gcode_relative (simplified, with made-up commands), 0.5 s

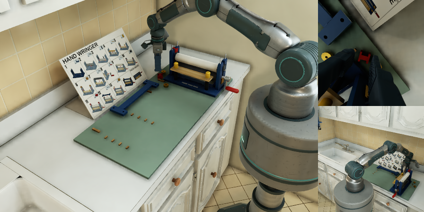R 615 -435 74, 0 0 -100, 24 -97 0, 34. Base. Camera 290 936 852, 18 -78 -60, -98 -22 -2

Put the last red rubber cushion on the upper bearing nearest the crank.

G91 G1 X-0.7 Y-0.8 Z-26.7
